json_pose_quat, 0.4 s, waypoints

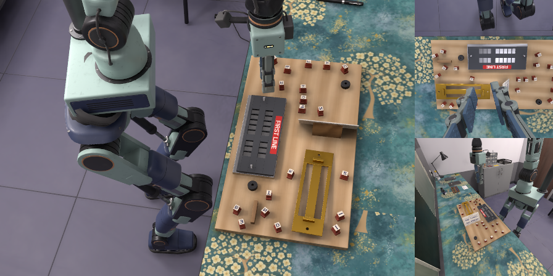R 382 -216 343, 0 0 -100, -1 100 0, 27. Camera 319 -952 1270, -6 54 -84, 99 -5 -11
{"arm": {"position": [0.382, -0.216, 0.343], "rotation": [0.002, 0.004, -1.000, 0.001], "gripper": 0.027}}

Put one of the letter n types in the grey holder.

{"arm": {"position": [0.517, -0.170, 0.273], "rotation": [-0.004, 0.003, -1.000, 0.001], "gripper": 0.026}}
